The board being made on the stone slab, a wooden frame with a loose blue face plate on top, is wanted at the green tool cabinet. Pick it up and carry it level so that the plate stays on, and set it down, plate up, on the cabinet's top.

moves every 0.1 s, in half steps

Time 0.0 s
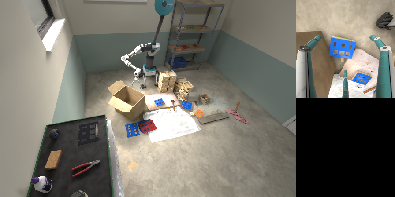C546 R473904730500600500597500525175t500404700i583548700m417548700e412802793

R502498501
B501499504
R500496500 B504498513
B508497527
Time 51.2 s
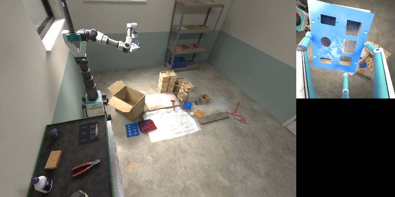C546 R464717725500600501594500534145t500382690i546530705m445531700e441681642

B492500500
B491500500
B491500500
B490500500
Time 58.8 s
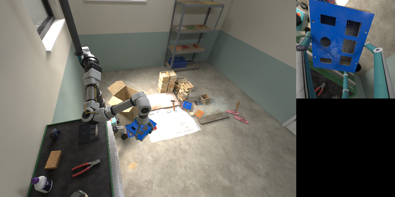C546 R502717373501600500550500414145t500382690i546530705m445531700e416681381

B501499466
B500499475
B500500485
hold
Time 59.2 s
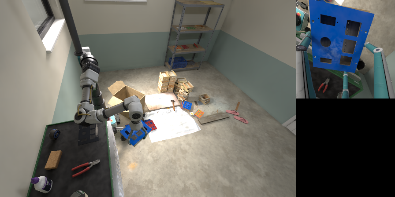C546 R491717363501600500543500410145t500382690i546530705m445531700e407681377

hold
R498494503 B500500500
R481496498500504500500
R466496491500508500500e474500497
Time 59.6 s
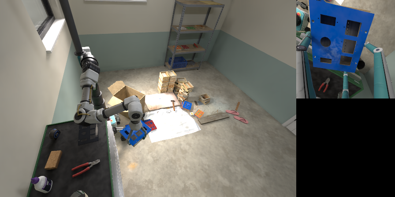C546 R491717363501600500543500410145t500382690i546530705m445531700e406681377

R449498487500514500500e457500496
R438498484500516500500e447498496
R429498479502518501500e440500498
R423498477502520501500e436500500
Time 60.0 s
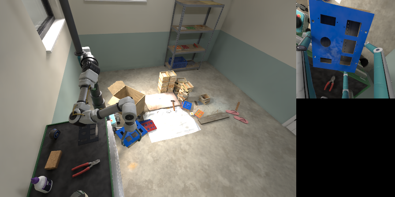C546 R481717360501600500535500406145t500382690i546530705m445531700e398681377

R416496477502522501500e430498501
R409498473502526501500e423498503
R402498473502528501500e418498506
R394498469502528501500e414500511
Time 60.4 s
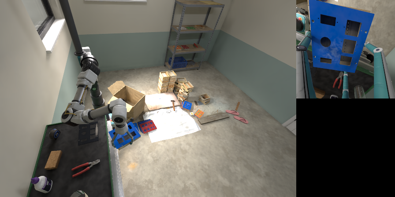C546 R468718356500600500522500402145t500382690i546530705m445531700e386682377

R388498467500530500500e411500516
R381498466499532502500e407502520
R375498464499534502500e407500523
R372498462500534503500e406500528
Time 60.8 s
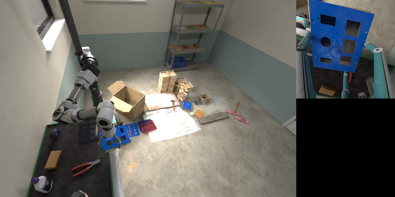C546 R449718350500600500505500400145t500382690i546530705m445531700e371682381

R372500462502532501500e412498530
R375500464502528501500e418500532
R379500465e425500533
R387498469e434500532
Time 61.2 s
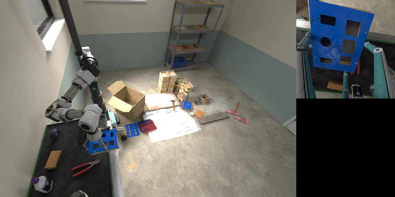C546 R430719344500600500491500400145t500382690i546530705m445531700e357683386

R394498469e439498531
R403500471
R410508474
R421518478
